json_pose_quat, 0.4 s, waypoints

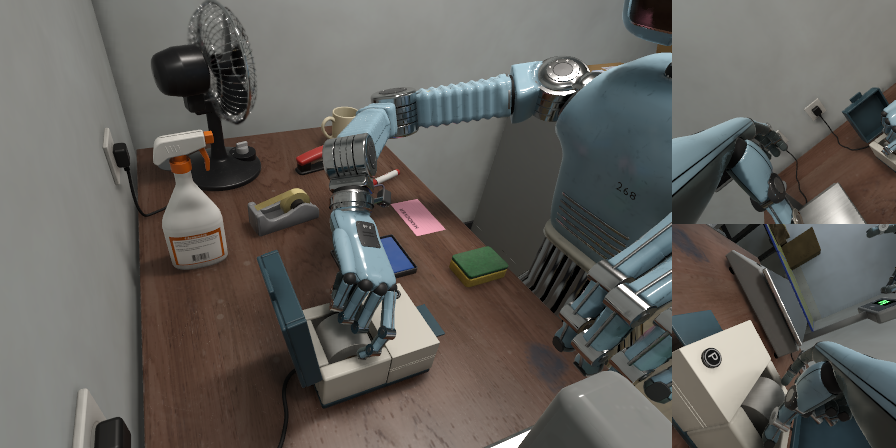R 638 53 97, 42 1 -91, -5 100 -1, 41, tips 17 45 128, 17 134 128, 7 70 73, -10 63 63, -21 61 56. L 531 293 353, 0 0 -100, -100 0 0, 108, tips 16 -23 126, 25 -155 127, 6 -155 127, -11 -156 122, -28 -156 103. Camera 815 378 572, -32 -72 -62, -93 37 5
{"right": {"position": [0.638, 0.053, 0.097], "rotation": [0.215, -0.024, 0.976, 0.001], "gripper": 0.041, "thumb": [0.017, 0.045, 0.128], "index": [0.017, 0.134, 0.128], "middle": [0.007, 0.070, 0.073], "ring": [-0.010, 0.063, 0.063], "little": [-0.021, 0.061, 0.056]}, "left": {"position": [0.531, 0.293, 0.353], "rotation": [0.001, 0.707, -0.707, 0.000], "gripper": 0.108, "thumb": [0.016, -0.023, 0.126], "index": [0.025, -0.155, 0.127], "middle": [0.006, -0.155, 0.127], "ring": [-0.011, -0.156, 0.122], "little": [-0.028, -0.156, 0.103]}}

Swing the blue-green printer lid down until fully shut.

{"right": {"position": [0.646, 0.052, 0.140], "rotation": [0.212, -0.027, 0.977, 0.005], "gripper": 0.027, "thumb": [0.017, 0.056, 0.128], "index": [0.017, 0.122, 0.128], "middle": [0.007, 0.069, 0.082], "ring": [-0.009, 0.063, 0.071], "little": [-0.020, 0.061, 0.063]}, "left": {"position": [0.531, 0.293, 0.354]}}
